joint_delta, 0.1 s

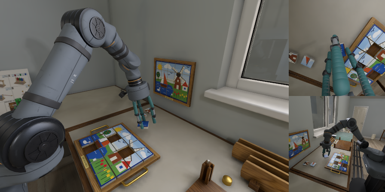R joints 28 -48 34 93 -33 58 36, 619 6 66, 16 -18 -97, -37 -92 12, 61. Torso joints 630. Base. Camera 218 -410 431, 63 68 -37, 73 -68 -1

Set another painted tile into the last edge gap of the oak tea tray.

R550417433627528385385496 B500500500
